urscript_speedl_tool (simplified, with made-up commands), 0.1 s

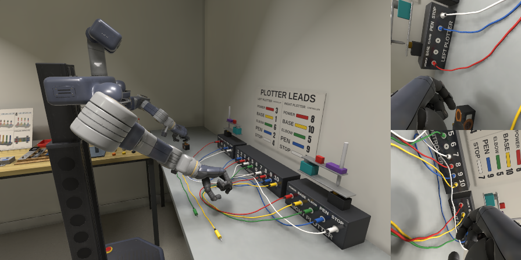R 98 405 591, 47 78 -41, 81 -20 55, 10, tips 17 29 106, 17 65 108, 6 43 74, -10 40 66, -21 39 59. L -96 410 1201, -5 84 55, -100 -6 -2, 10, tips 17 -29 107, 17 -65 108, 6 -43 74, -10 -40 66, -22 -39 60. Base. Camera 486, 0 27 96, 100 1 0

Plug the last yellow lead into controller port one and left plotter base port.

right: speedl(in_tool([-0.064, -0.121, 0.070, 0.59, -0.15, 0.29]), a=5)
right: rq_move(228)
right: set_thumb([0.000, 0.000, 0.000])
right: set_index([0.000, 0.000, 0.000])
right: set_middle([0.000, 0.000, 0.000])
right: set_ring([0.000, 0.000, 0.000])
right: set_little([0.000, 0.000, 0.000])
left: speedl(in_tool([-0.015, 0.097, 0.073, -0.22, -0.13, -0.52]), a=5)
left: rq_move(229)
left: set_thumb([0.000, 0.000, 0.000])
left: set_index([0.000, 0.000, 0.000])
left: set_middle([0.000, 0.000, 0.000])
left: set_ring([0.000, 0.000, 0.000])
left: set_little([0.000, 0.000, 0.000])
set_base([0.000, 0.000, 0.00])
